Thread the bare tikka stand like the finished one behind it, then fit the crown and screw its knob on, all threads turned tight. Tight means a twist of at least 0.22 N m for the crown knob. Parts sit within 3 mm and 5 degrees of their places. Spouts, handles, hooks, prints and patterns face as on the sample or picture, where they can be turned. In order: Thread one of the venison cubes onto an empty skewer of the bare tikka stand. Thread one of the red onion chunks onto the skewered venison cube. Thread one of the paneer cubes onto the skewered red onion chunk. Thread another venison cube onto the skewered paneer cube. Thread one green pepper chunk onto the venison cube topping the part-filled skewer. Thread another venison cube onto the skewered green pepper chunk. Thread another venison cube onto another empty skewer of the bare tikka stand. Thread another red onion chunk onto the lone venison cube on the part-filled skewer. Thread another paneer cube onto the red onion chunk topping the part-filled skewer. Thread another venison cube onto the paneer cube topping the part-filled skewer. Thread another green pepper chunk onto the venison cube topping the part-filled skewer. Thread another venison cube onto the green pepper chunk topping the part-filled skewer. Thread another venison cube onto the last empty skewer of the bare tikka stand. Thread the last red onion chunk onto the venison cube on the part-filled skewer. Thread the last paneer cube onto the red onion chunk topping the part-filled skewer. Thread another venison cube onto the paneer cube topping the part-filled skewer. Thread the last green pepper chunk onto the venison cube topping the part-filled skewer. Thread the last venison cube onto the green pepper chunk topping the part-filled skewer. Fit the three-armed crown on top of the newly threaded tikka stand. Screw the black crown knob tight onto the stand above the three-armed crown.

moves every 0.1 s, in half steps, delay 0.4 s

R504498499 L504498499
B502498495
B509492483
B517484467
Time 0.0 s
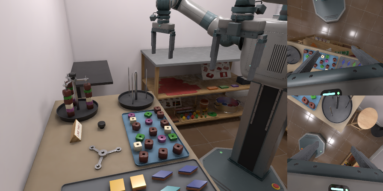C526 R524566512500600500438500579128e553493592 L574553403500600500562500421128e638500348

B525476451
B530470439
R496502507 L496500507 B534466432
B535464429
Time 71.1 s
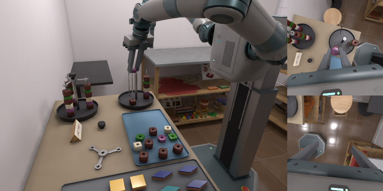C526 R507566581500600500475500597128e565494643 L485571465481595525579500562030e550495381

hold
L503502499
L503508499
L503518497
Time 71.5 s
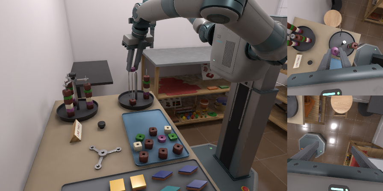C526 R507566580500600500475500597128e565494643 L484571465480595526579500562030e550495382

L503530497
L503548499
L503564499
L503588499e480540502
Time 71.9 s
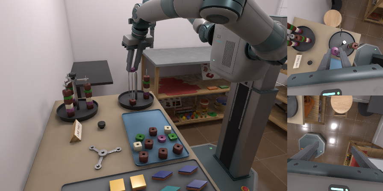C526 R507566581500600500475500597128e565494643 L484572466480595525579500562030e550496382

L503610499
L503622499
L503624499
L503622499
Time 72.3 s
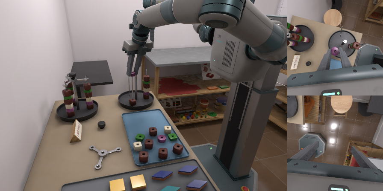C526 R508566581500600500475500597128e565494643 L484580465479594526579500562030e548500381

L503620497e473564510
L503600497e477554511
L503574497e484538509
L503544497
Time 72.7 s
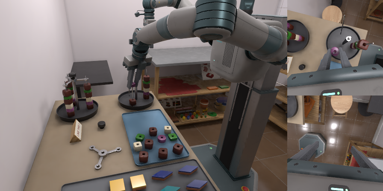C526 R507566581500600500475500597128e565494643 L484598466480594526579500562029e544509381

hold
L503514499
hold
hold
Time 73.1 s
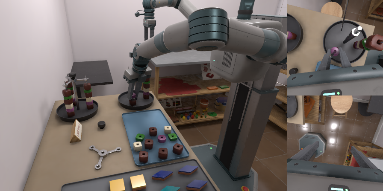C526 R507566581500600500475500597128e565494643 L484610466480594526579500562029e542515382

hold
L503510497
L503512497
hold
hold
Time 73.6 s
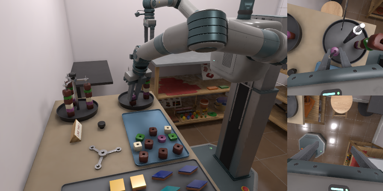C526 R507566581500600500475500597128e565494643 L484611466480594526579500562029e542515382

hold
hold
L503504499
L503498499500500500513
hold
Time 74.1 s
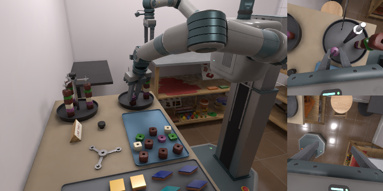C526 R507566581500600500475500597128e565494643 L484612466479594526579500562029e542516382

hold
hold
hold
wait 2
L503488499
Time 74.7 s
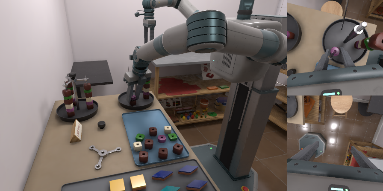C526 R507566581500600500475500597128e565494643 L484612465480594526579500562042e542516382

L503478499500500500484
L503478499
hold
hold
L503492499500500500500
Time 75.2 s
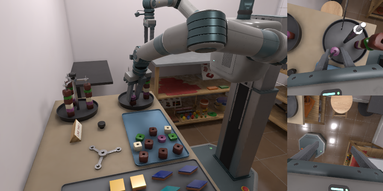C526 R507566581500600500475500597128e565494643 L484611466480594526579500562042e542515382

hold
hold
hold
L503496499
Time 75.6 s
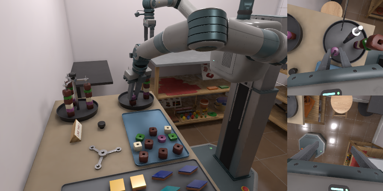C526 R507566581500600500475500597128e566494643 L484609466480595526579500562029e542514382

L503500499
L503506499
L503510499
L503516499
L503520497
L503526497
